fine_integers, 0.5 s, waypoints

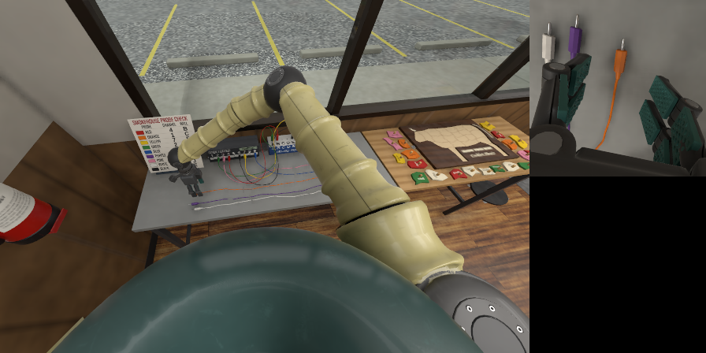R 616 284 60, 0 0 -100, 100 3 0, 66. Base. Head -6 55. Camera 122 -8 828, 57 -6 -82, -10 -99 0
61613,28435,5997,-21863,-22530,1,6618,0,0,0,-1002,9644

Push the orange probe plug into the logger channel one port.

61569,28654,2817,-19815,-24337,27,2729,-1,-1,0,-1024,9631
